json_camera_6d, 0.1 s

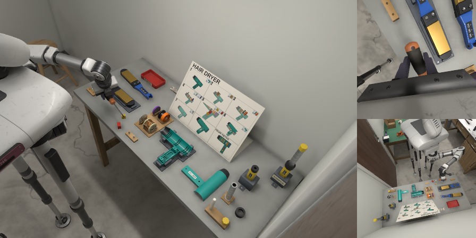R -352 -118 1292, -12 38 92, 88 -38 28, 36. Base. Camera 1021, 7 -66 -75
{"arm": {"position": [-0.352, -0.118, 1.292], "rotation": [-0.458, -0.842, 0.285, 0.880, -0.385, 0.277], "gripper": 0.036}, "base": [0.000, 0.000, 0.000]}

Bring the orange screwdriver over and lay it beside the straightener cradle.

{"arm": {"position": [-0.352, -0.118, 1.292], "rotation": [-0.458, -0.842, 0.286, 0.880, -0.385, 0.277], "gripper": 0.028}, "base": [0.008, 0.031, 0.000]}
